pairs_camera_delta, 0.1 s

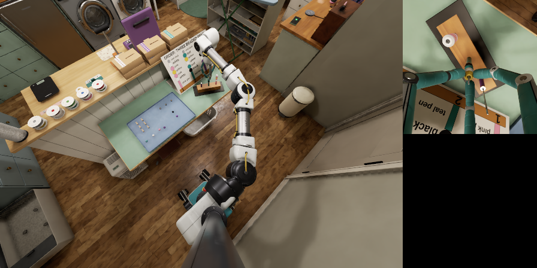R 52 -425 1035, 0 35 93, -74 63 -24, 12, tips 0 -15 199, 10 6 199, -9 5 198. Base. Camera 952, 0 -36 -93

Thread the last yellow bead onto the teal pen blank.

position x=+0 y=+0 z=+0 grip=-12 thumb thumb_x=+0 thumb_y=+4 thumb_z=-1 index index_x=-4 index_y=-5 index_z=-2 middle middle_x=+1 middle_y=+0 middle_z=+0 | base forward=+0 left=+0 turn_left=+0.0
